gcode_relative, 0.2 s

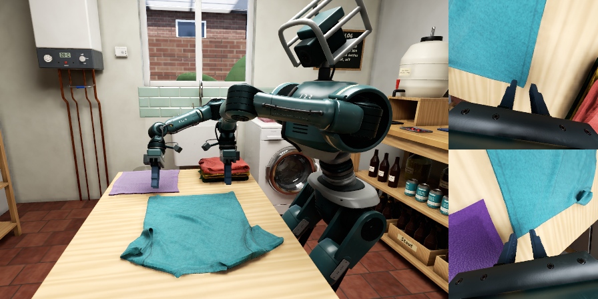R 606 -99 851, 7 51 -86, 9 86 51, 27. L 336 -83 855, 1 21 -98, -6 -98 -21, 27. Base. Camera 529 846 1230, -18 -95 -26, -98 19 1

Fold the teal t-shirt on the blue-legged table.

T1 G91 G1 X-4.0 Y-1.3 Z9.4 A-0.8 B0.8 C-0.9 S29.8
T2 G91 G1 X0.2 Y2.4 Z10.9 A-1.5 B0.2 C-1.3 S29.9
